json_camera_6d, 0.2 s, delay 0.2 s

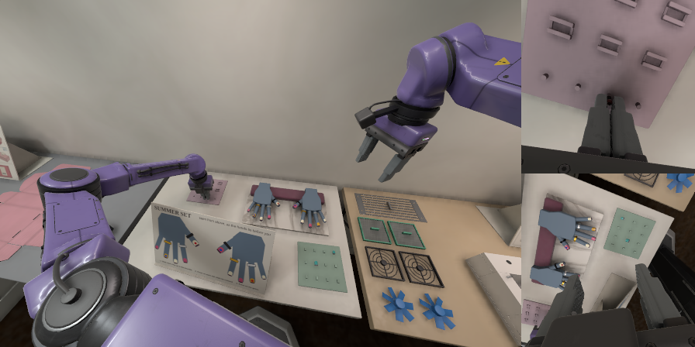R 266 -18 407, 0 69 72, 37 67 -64, 60. L -257 107 826, 0 69 73, 100 0 0, 6. Base. Camera 707, 0 -69 -73
{"right": {"position": [0.266, -0.018, 0.407], "rotation": [0.929, -0.268, 0.256, 0.371, 0.671, -0.642], "gripper": 0.060}, "left": {"position": [-0.257, 0.107, 0.826], "rotation": [-0.001, -0.727, 0.687, 1.000, -0.003, -0.002], "gripper": 0.006}, "base": [0.000, 0.000, 0.000]}

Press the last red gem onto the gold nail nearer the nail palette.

{"right": {"position": [0.266, -0.018, 0.407], "rotation": [0.929, -0.268, 0.256, 0.371, 0.672, -0.641], "gripper": 0.060}, "left": {"position": [-0.219, 0.075, 0.772], "rotation": [-0.001, -0.726, 0.688, 1.000, -0.003, -0.001], "gripper": 0.006}, "base": [0.000, 0.000, 0.000]}
